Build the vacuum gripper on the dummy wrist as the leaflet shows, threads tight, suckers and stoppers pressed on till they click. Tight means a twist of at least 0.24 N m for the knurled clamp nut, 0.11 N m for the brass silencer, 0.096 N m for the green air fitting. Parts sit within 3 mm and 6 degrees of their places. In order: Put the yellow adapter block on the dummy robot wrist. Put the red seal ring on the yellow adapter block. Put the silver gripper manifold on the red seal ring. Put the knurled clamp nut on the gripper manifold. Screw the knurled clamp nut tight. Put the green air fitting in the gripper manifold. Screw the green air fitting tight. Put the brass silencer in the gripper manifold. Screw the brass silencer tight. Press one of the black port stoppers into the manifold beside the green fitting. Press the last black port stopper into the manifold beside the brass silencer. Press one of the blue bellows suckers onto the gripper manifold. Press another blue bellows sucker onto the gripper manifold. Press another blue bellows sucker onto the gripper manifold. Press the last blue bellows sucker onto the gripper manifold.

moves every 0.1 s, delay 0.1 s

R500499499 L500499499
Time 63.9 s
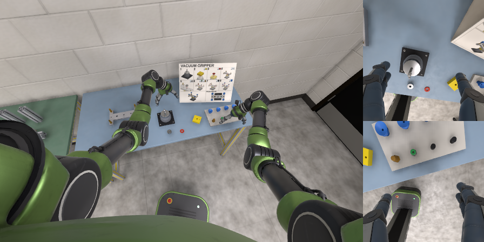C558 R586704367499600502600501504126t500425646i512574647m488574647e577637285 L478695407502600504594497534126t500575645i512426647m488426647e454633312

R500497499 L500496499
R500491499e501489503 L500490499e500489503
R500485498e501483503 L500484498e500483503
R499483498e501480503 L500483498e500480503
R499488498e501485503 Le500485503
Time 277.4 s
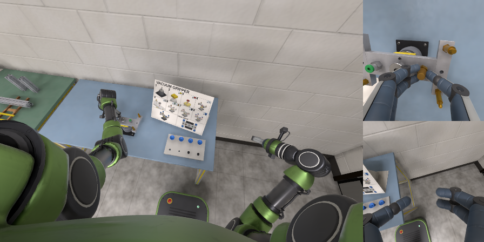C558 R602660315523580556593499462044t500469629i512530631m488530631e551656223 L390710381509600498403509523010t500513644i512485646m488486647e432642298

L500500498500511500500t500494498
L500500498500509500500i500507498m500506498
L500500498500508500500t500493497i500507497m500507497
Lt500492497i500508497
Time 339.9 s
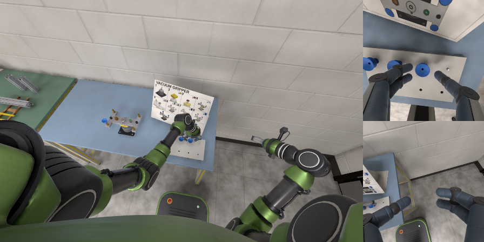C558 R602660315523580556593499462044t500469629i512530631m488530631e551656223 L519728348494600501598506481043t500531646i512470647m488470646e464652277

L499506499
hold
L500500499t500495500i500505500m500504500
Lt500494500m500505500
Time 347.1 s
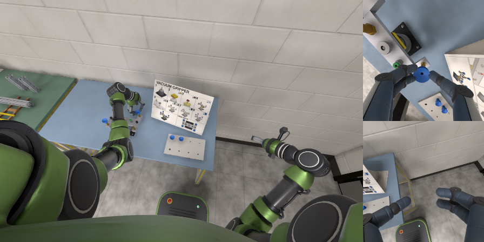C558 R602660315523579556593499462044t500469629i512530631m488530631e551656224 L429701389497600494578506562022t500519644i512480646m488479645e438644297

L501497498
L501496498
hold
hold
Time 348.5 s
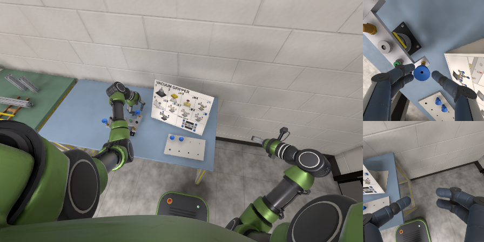C558 R602660315523580556593499462044t500469629i512530631m488530631e551656223 L430700387497600494578506562037t500527645i512474647m488472646e438644296

Li500498500
hold
Li500501500
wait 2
L500488498
L501477498502501500500t500501500i500499500m500499500
L507471495507503501500
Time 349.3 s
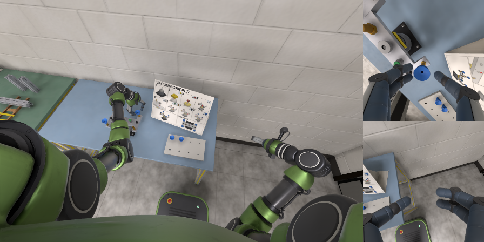C558 R602660315523580556593499462044t500469629i512530631m488530631e551656223 L430699387497600494578506562042t500530645i512471647m488471646e439644296

L515474491512506501500
L525482487517508501500
L532489484520510501500
L538497480521511501500
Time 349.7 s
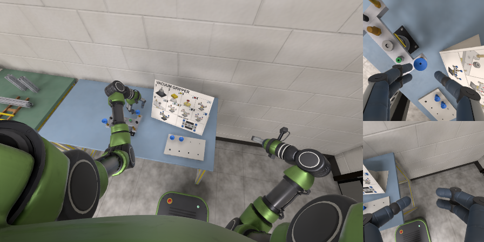C558 R602660315523580556593499462044t500469629i512530631m488530631e551656223 L433692386496600505581500559043t500531645i512470647m488470646e441648289

L544504478521512501500
L550511475520513500500
L555515473519514500500
L558519471515515500500
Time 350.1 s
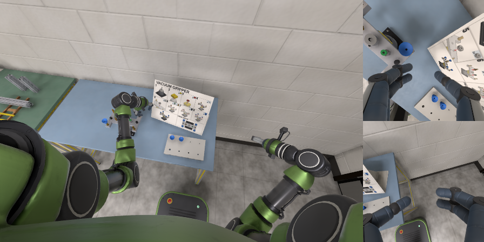C558 R602660315523580556593499462044t500469629i512530631m488530631e551656223 L446692380497596528588489547043t500531645i512470647m488470646e446654273

L559521470511515500500
L559523470506515500500
L559524470501514501500
L558525470495514502500
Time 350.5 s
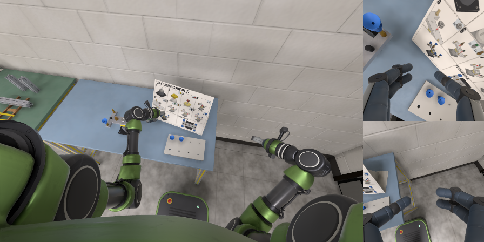C558 R602660315523580556593499462044t500469629i512530631m488530631e551656223 L465698372503591541594484530043t500531645i512470647m488470646e450657258

L557525470491514503500
L556525471486514504500
L554525472483513505500
L549524474481512507500
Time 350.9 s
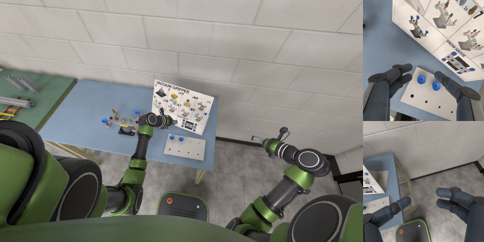C558 R602660315523580556593499462044t500469629i512530631m488530631e551656223 L483706363505594533598489516043t500531645i512470647m488470646e451657256

L544523476480511508500
L537522480480510508500
L530521484482509508500
L520520489486506506500
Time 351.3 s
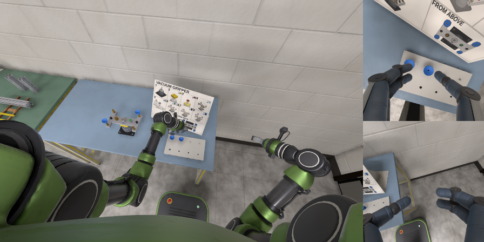C558 R602660315523580556593499462044t500469629i512530631m488530631e551656223 L498715354500599512600500505043t500531645i512470647m488470646e454656264

L511518493
L504513496496502501500
hold
hold
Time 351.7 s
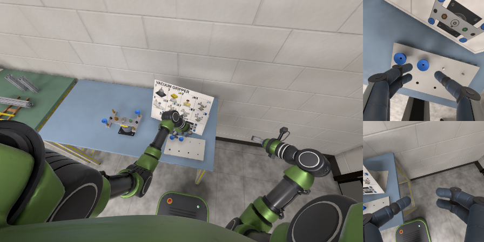C558 R602660315523580556593499462044t500469629i512530631m488530631e551656223 L503721351495600500600505499043t500531645i512470647m488470646e457654271

hold
hold
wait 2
L500507499
L499514499
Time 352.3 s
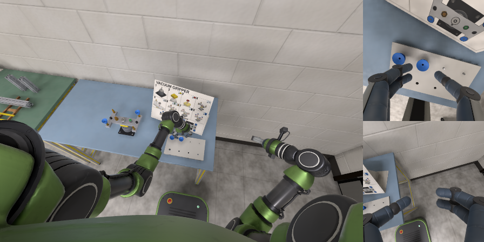C558 R602660315523580556593499462044t500469629i512530631m488530631e551656223 L503721351495600500600505498043t500531645i512470647m488470646e458654271

L499520499
L499521500
L499520500500499500500
L499517499
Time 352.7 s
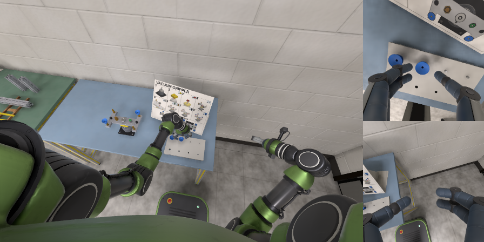C558 R602660315523580556593499462044t500469629i512530631m488530631e551656223 L503727351495600500600505498043t500531645i512470647m488470646e458654272

L499512499
hold
hold
Lt500497500i500504500m500504500
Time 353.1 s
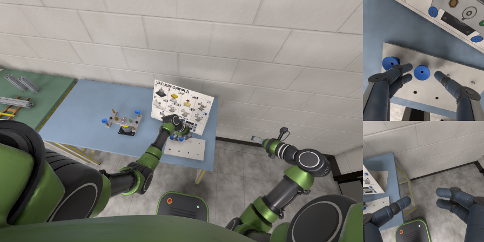C558 R602660315523580556593499462044t500469629i512530631m488530631e551656223 L503731351495600500600505499043t500531645i512470647m488470646e458654273

Lt500496500i500505500m500505500
Li500505500
Lt500496500i500505500m500505500
Lt500496500i500505500m500505500
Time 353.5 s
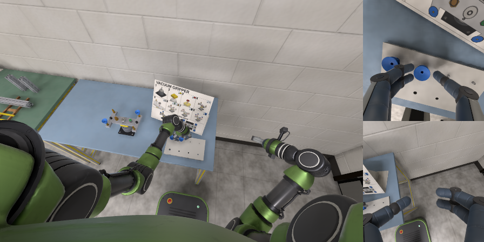C558 R602660315523580556593499462044t500469629i512530631m488530631e551656223 L503731351495600500600505499036t500527645i512474647m488474646e458654273

Lt500496500i500505500
Lt500496500i500505500m500505500
Lt500499500i500505500m500505500
Li500501500m500501500
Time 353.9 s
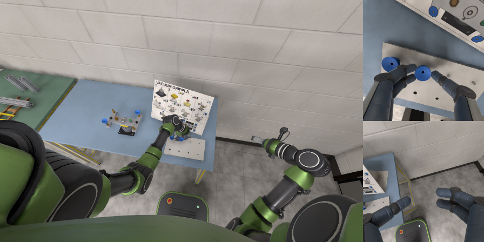C558 R602660315523580556593499462044t500469629i512530631m488530631e551656223 L503731351495600500600505499028t500524645i512479647m488479647e458654273

L500500499t500489496i500508497m500507497
Lt500478491i500516494m500515494
Lt500471486i500522490m500521491
Lt500473488i500522491
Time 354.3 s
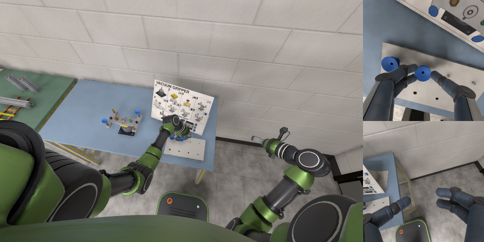C558 R602660315523580556593499462044t500469629i512530631m488530631e551656223 L503732351495600500600505499024t500522644i512480646m488480646e458654273

Lm500521492
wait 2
L499487499
L497475500
L485465502500495500500
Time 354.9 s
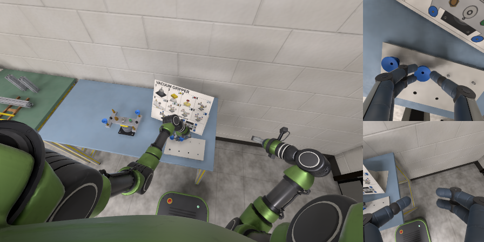C558 R602660315523580556593499462044t500469629i512530631m488530631e551656223 L503731351495600500600505499023t500521644i512480646m488480646e458654273

L470463504500491500500
L453464506500487500500
L441466508499485500500
L434468509499484500500
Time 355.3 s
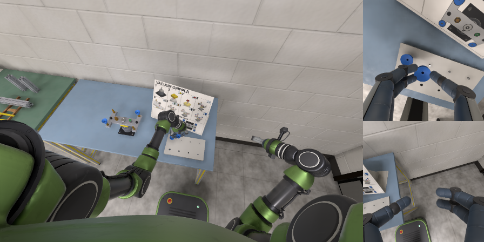C558 R602660315523580556593499462044t500469629i512530631m488530631e551656223 L496720353495600500600505507023t500521644i512480646m488480646e455655269

L432469509499484500500
L431470508500484501500
L431470508500484501500
L431470508500484501500
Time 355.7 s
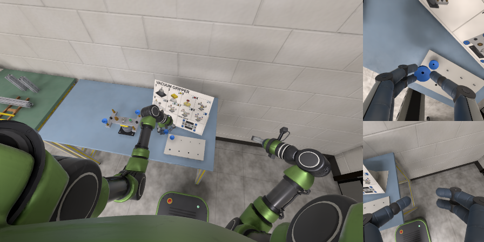C558 R602660315523580556593499462044t500469629i512530631m488530631e551656223 L475710356496600498597504524023t500521644i512480646m488480646e452655267

L431470507500484501500
L431470507500484501500
L430470507500484501500
L430471507500484501500
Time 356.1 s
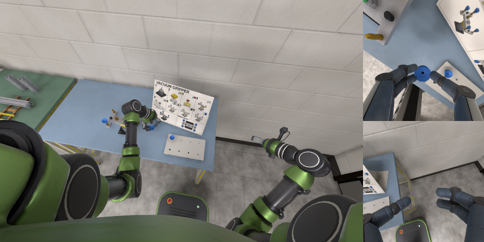C558 R602660315523580556593499462044t500469629i512530631m488530631e551656223 L453701359496600498591504541023t500521644i512480646m488480646e448655268

L432474506500484501500
L441482504500485501500
L454492502500487501500
L471503501
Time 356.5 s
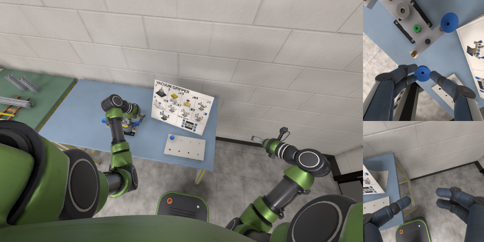C558 R602660315523580556593499462044t500469629i512530631m488530631e551656223 L432693361497600497583504556023t500521644i512480646m488480646e444654272

L485511500500495501500
L494511499t500475489i500523490m500522491
hold
hold
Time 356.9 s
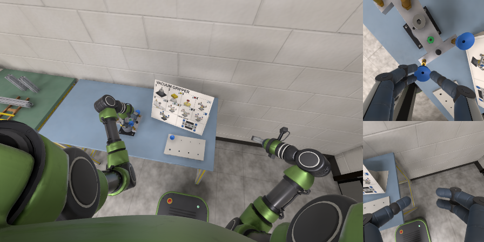C558 R602660315523580556593499462044t500469629i512530631m488530631e551656223 L425695362496600497578505562023t500521644i512480646m488480646e442654273

hold
hold
L500502499501500499500
L500504499502500498500
L500506499
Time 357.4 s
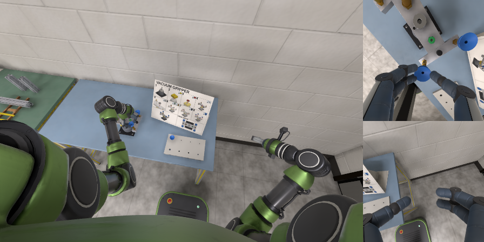C558 R602660315523580556593499462044t500469629i512530631m488530631e551656223 L424696361496600497578505562023t500521644i512481646m488480646e442654272

L500506499
L500507499
L500508499
hold
